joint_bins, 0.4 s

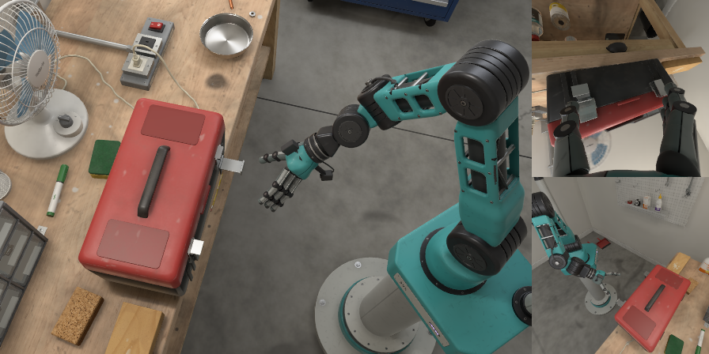R joints 75 23 133 -43 -3 -123, 324 -348 154, 75 -17 -64, 43 86 27, 106, tips 0 -64 122, 19 62 123, 0 62 123, -19 62 123. Camera 592 23 1152, -24 -34 -91, -85 52 3

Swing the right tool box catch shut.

115 161 126 132 95 118 255 128 128 128 128 128 128 128 128 128 128 128 128
